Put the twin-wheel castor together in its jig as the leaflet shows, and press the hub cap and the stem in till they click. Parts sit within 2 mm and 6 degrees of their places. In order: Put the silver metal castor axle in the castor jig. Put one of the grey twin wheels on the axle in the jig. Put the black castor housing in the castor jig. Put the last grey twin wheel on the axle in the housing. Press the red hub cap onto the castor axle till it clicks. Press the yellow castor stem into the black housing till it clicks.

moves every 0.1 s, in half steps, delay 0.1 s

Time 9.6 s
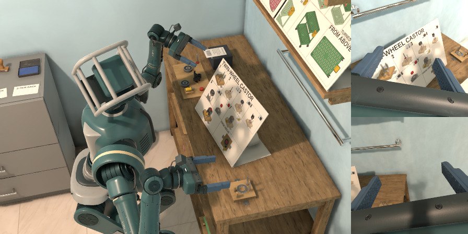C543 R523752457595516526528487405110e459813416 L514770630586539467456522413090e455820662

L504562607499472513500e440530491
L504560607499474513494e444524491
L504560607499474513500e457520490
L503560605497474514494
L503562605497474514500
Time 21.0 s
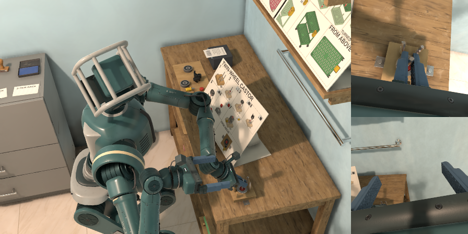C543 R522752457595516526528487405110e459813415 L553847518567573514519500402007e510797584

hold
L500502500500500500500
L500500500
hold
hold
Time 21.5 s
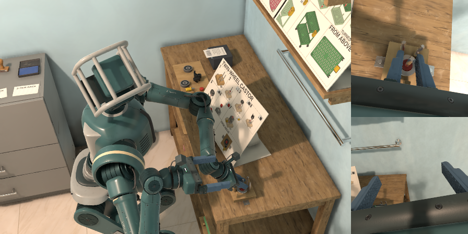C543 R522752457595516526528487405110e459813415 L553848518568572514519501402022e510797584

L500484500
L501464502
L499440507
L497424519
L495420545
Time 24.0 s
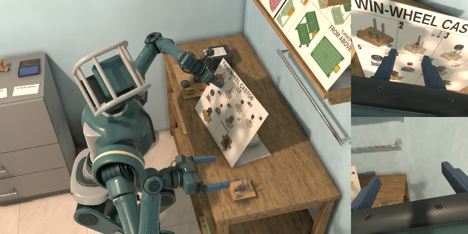C543 R522752457595516526528487405110e459813415 L533797622561575524535501406050e463775670

L465490608500492500505
L464498606501492502500
L462504607500492500505
L462514607500492500500
L463520604500492500504e404520493
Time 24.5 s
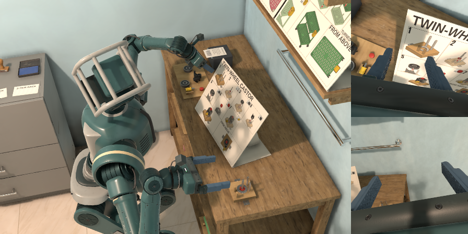C543 R522752457595516526528487405110e459813415 L523796650560576527542500409060e435780675

Re497498497 L465528602500494500500e414522486
L465536602500494500503
L466544601500494500500
L467552596500494500500
L471556592500494500500e451510481
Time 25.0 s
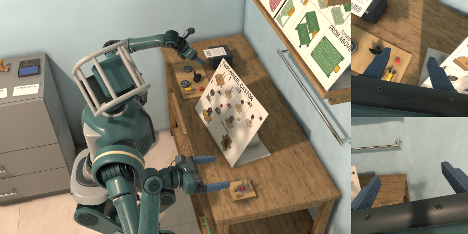C543 R522752457595516526528487405110e459813415 L513807679558576530547500412067e409785670

L473558591500494500500e461514484
L474564589502496499500
L474568587502496499500
L476572584500496500500
L478572583500496500500
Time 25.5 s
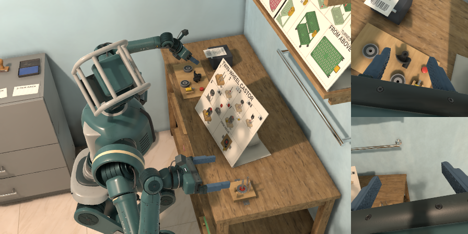C543 R522752457595516526528487405110e459813416 L506822700557576533550500413067e402786667

L480576582500496500500e503508501
L480576578
L486570569
L488560559502498499500
L492544542
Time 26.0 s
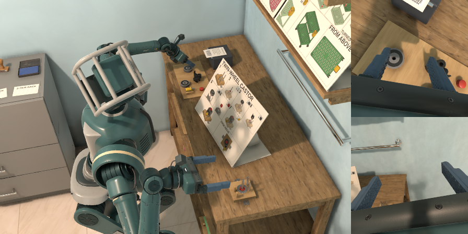C543 R522752457595516526528487405110e459813415 L501843721556576534552500414067e405787669

L495528528
L497514514
hold
hold
hold
L501510502
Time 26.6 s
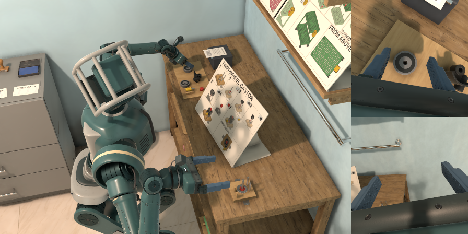C543 R522752457595516526528487405110e459813415 L500847725556576534552500415067e407787669

L500520504
L500530504e504510500
L499534503
L501530502
L500522500
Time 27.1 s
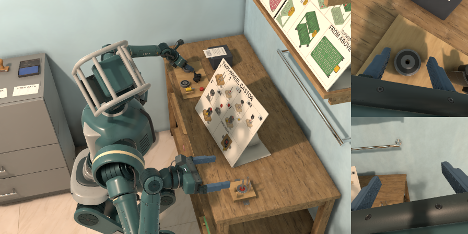C543 R522752457595516526528487405110e459813415 L500853726556576534552500415067e408789670

hold
hold
L500500500
L500500500499500498460
L500500500499500498460
L500500500500500500460
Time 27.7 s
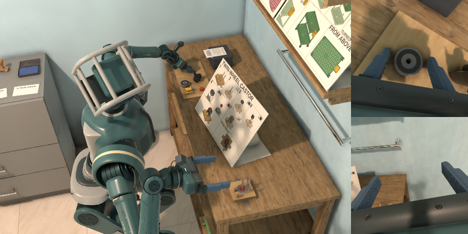C543 R522752457595516526528487405110e459813415 L500855726556575534552500415066e409789670

L500500500500500500460
L500500500500500500460
L500500500500500500490
L500500500500500500490
L500500500500500500490
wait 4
L501484497
L501466493
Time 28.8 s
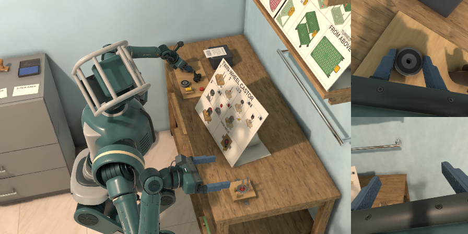C543 R522752457595516526528487405110e459813415 L500855726556575534552500415048e409789670

L503444481
L506428467
L510418450e474496489
L516416435e479498491
L519418427498502501500e487496495
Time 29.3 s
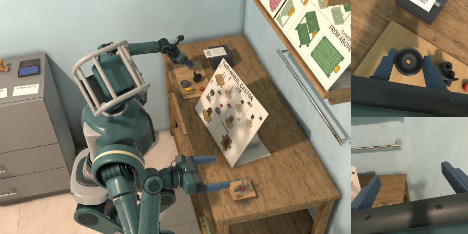C543 R522752457595516526528487405110e459813415 L501840719556575534552500415048e404787668

L521424420e492496497
L524428416e503494501
L525432414501504502500e513496505
L525436409e516496508
L524440407498504501500e526496511
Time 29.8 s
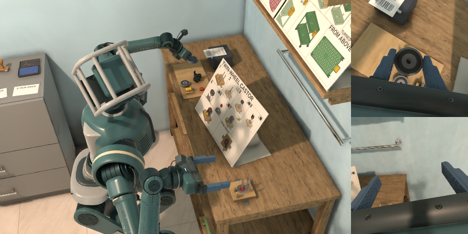C543 R522752457595516526528487405110e459813415 L507820699556576533551500414048e403786668

L526444407498504501500e534496514
L527446404499504503500e549494519
L528450401499506503500
L528454401
L527458400498506501500
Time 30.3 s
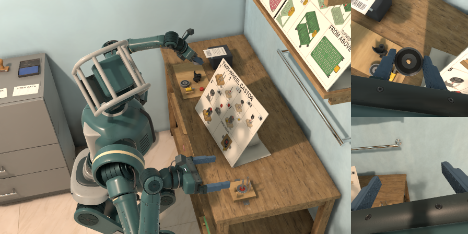C543 R522752457595516526528487405110e459813415 L514805674556577531548500412048e412784672

L528462397500506500500
L530466396500506500500
L530470396501506502500
L529476394499508503500
L531480394498508501500
